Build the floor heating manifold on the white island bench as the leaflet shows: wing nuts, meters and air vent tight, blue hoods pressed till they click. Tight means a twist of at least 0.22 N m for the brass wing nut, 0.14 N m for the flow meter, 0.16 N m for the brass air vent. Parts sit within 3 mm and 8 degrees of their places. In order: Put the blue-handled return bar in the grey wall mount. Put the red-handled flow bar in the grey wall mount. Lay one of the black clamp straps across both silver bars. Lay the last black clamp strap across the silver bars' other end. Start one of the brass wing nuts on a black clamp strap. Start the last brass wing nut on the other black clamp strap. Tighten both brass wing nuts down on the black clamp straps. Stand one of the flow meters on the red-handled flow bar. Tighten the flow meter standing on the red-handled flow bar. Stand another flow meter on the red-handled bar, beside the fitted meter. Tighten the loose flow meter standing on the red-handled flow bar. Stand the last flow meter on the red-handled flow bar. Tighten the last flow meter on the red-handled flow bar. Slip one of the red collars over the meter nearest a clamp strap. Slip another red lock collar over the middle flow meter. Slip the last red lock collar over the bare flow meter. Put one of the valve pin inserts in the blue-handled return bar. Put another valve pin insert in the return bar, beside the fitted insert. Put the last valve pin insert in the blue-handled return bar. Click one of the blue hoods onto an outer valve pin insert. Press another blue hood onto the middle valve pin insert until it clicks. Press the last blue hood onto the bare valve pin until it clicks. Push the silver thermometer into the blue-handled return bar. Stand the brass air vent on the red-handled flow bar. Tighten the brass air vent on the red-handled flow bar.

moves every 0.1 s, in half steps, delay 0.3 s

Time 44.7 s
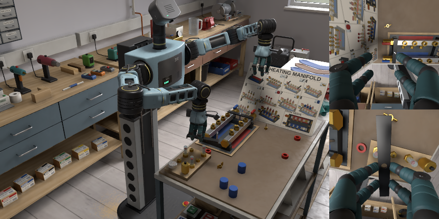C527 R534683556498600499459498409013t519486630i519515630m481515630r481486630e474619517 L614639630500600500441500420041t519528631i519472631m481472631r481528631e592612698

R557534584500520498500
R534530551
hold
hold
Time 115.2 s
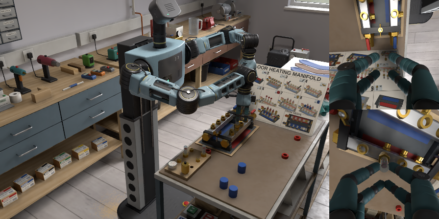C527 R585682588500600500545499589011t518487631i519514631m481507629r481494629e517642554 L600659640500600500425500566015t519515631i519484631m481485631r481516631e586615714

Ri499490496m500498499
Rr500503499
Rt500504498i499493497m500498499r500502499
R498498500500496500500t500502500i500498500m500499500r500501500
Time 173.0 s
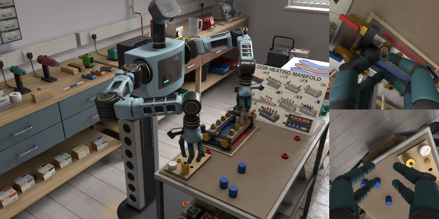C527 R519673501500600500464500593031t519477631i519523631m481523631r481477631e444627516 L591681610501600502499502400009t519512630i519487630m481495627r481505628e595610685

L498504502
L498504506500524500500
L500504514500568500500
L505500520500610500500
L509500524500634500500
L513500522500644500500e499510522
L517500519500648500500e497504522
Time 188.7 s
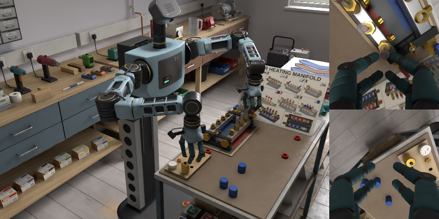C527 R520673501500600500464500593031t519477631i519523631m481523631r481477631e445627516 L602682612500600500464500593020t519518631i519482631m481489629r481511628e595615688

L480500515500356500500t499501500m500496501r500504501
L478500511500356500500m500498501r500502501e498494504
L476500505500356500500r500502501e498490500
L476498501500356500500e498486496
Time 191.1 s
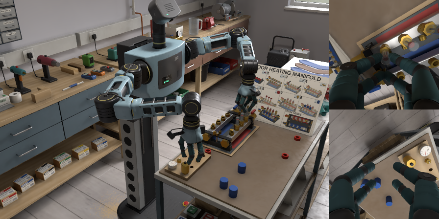C527 R519673501501600500464500593031t519477631i519523631m481523631r481477631e444627516 L596682614500600500402500479008t519514630i519490629m481495628r481505627e595613690

L526498499498648500500
L524498495498648500500
L522498493498648500500e503504480
L520498493498626498500e501498484
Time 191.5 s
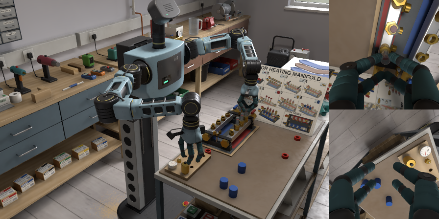C527 R519673500501600500464500593031t519477631i519523631m481523631r481477631e444627516 L599682613500600501418499557008t520514630i519490629m481495627r481505627e595614690

L516498497500582498500e502498488
Le500496494
L514498506500514500500t499485493m500517490r500483490
hold
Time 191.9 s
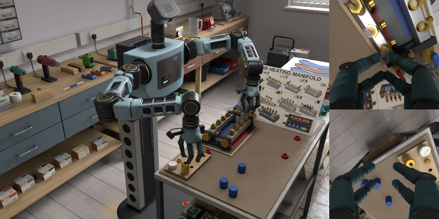C527 R519673501501600500464500593031t519477631i519523631m481523631r481477631e445628516 L600682611500600500474500597008t520513630i519488629m481495627r481505627e595615687

hold
hold
L516496509500496498500t499489495i500517492m500512493r500488493
L518496509500494498500t500496499i500506498m500504498r500496498
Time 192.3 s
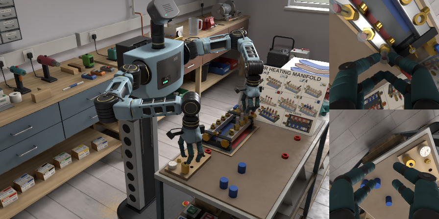C527 R519673501501600500464500593031t519477631i519523631m481523631r481477631e445628516 L600682611499600500480499598008t520513630i519488629m481495628r481505627e595615687

L518496511500490498500t500501500i500499500m500499500r500501500
L516498511500482500500t500503500i500497500m500497500r500503500
L502500512498448500500t500503500m500497500r500503500
L490498514500406500500t500502500m500496500r500504500
L483496517500374498500t499502501i500498501m500493502r500507502
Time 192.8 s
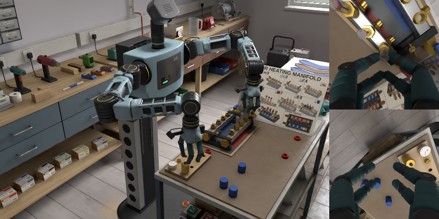C527 R519673501501600500464500593031t519477631i519523631m481523631r481477631e445628516 L602682612500600500477500597011t520513630i519486630m481493628r481507628e595615688

L481496519500358500500t499502501i500497501m500492503r500508503
L479498517500354500500t499503501m500493503e496490512
L480500513500352500500m500495501
L478500507500352500500
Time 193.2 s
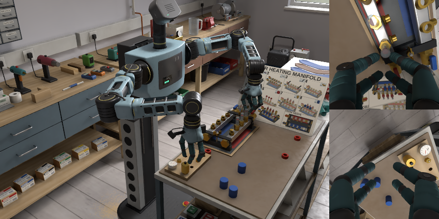C527 R519673501501600500464500593031t519477631i519523631m481523631r481477631e445628516 L602682614500600500434500575017t520517630i519484630m481488629r481512629e595615690

L476500503500352500500r500501500
L476498497500352500500
L478498491500352500500t500497499e502492488
L482500487500352500500e501488482
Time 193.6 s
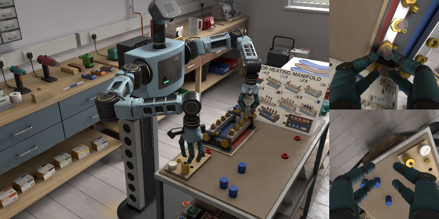C527 R519673501500600500464500593031t519477631i519523631m481523631r481477631e445628516 L598682616500600500400500504023t519521631i519482631m481483630r481517631e595614691

L483500485500352500500t500496499e501486480
L487500484500352500500t500496499
L489498484500358500500t500499500i500504501m500503501r500496501
L494498488500394500500t500501500i500504500
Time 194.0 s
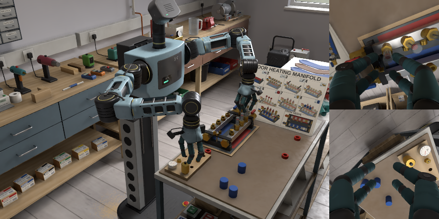C527 R519673501500600500464500593031t519477631i519523631m481523631r481477631e445627516 L595682614500600500428500431022t519520631i519482631m481482630r481517631e595612689

L496500492500436500500i500505500
Lt500499500i500502499m500501500r500499499
L498500502500496500500t500491497i500512495m500511495r500489495
L500498510500542500500t500496500i500501500m500503500r500499500
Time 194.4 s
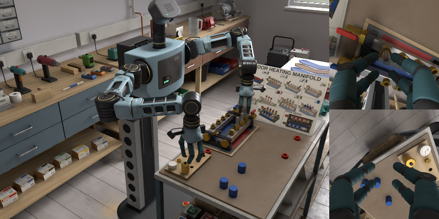C527 R519673501500600500464500593031t519477631i519523631m481523631r481477631e444627516 L593682612500600500490500400018t519519631i519485631m481484631r481515631e595611687

L503498516500590500500t500497501e498500514
L507498522498626500500t500496499i500507498m500506498r500494498
L509500524498644500500t500485493i500523488m500522488r500478488
L513500524500650500500t500479488i500531480m500530480r500470480
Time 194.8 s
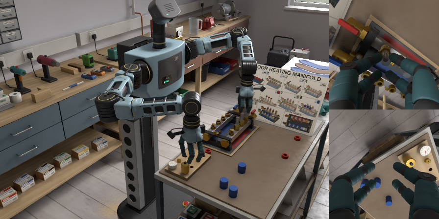C527 R519673501500600500464500593031t519477631i519523631m481523631r481477631e444627516 L593682612500600500487500401010t519515630i519489630m481490629r481509630e595612687

L515500522500654500500t499483492i500521487m500520488r500479487
L517500519500654500500i500519490m500519490r500481489e500506508
L517498519500654500500t498485494i500515492m500518490r500482490e500504506
L519498517500654500500i500514493m500517491e500500500
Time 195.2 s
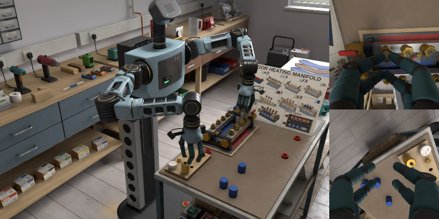C527 R519673500500600500464500593031t519477631i519523631m481523631r481477631e444628517 L596682613500600500422500438002t520514630i519496628m481495628r481505628e595613690

L522500515500654500500t498486494i500515491m500516491r500483491
L524500513500654500500t498488495i500513492m500514492r500485492
L526500509500654500500t498490496i500511494m500512494r500488494
L526500505500652498500t498491497i500509495m500510496r500490495
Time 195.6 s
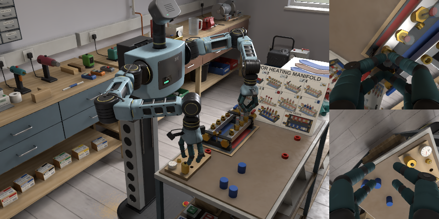C527 R519674500501600501464500593031t519477631i519523631m481523631r481477631e444627516 L598682613500600500401500517001t520513630i519496628m481495628r481505628e595614690

L526500503500646498500t498492497i500509496m500509496r500491496e503502480
L526500505500606498500t498494497i500508496m500507496r500492496
L526500509500562498500t498496498i500507497m500505497r500494497
Lt498498499i500506498m500503499r500496499
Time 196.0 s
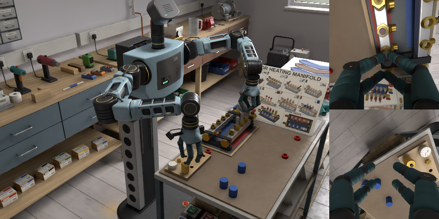C527 R518673500501600501464500593031t519477631i519523631m481523631r481477631e445627516 L599682611500600500446500584002t521512630i519494629m481494629r481505628e595615689

Lm500503499r500497499
L516504507t499494498i500514494m500507497r500493497
Lt500494498i500517493m500509496r500491496
L488496500500498500500t500499500i500504498m500504498r500495498
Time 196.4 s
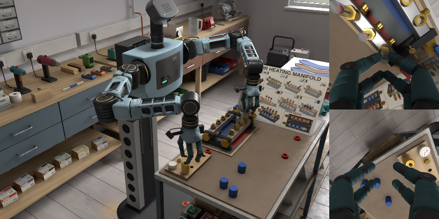C527 R519673501501600500464500593031t519477631i519523631m481523631r481477631e445627516 L602682612500600500480500598011t519513630i519486631m481493629r481506629e595615688

L486496498500496500500t500504501i500492503m500499500r500501500
L486498500500492500500t500506501i500490503m500497500r500503500
L488498500500490500500t500507501i500489502m500496500r500505500
L488498504500468500500i500492501m500496500r500505500
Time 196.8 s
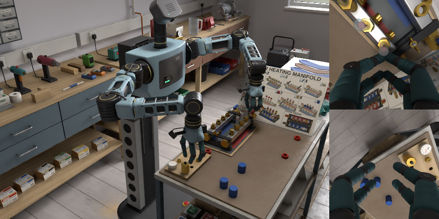C527 R520673501500600500464500593031t519477631i519523631m481523631r481477631e445627517 L604683612500600500480500598000t519509629i519495629m481493629r481506629e596615688

L490500510500432500500t500502500i500495500
L491500516500396500500t500501500i500496500m500495501r500507501
L489500518500374500500t500502501m500494501r500507501
L487500516500366500500i500499500e496492512
